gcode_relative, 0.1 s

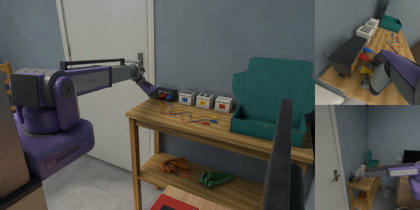R 815 84 27, 40 8 -91, 1 -100 -8, 0, tips 18 33 104, 18 61 105, 7 33 71, -8 29 64, -17 30 57. Base. Camera -327 -650 531, 79 49 -38, 52 -85 -1

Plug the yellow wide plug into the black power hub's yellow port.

G91 G1 X3.0 Y-0.2 Z0.4
